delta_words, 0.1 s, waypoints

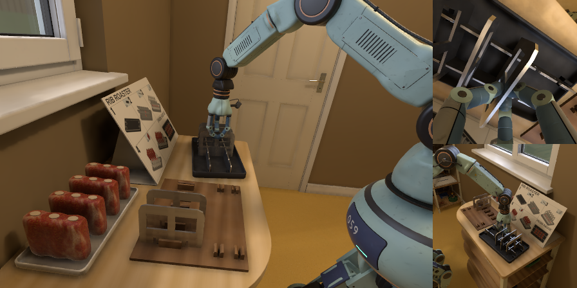R 37 332 841, 1 100 0, 12 0 -99, 0, tips 0 -10 146, 4 4 145, -6 4 144. Base. Camera 435, 4 40 92, 99 -10 0

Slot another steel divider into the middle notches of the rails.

R right 0 open 9t500493500i507504500m494503500 B500500500
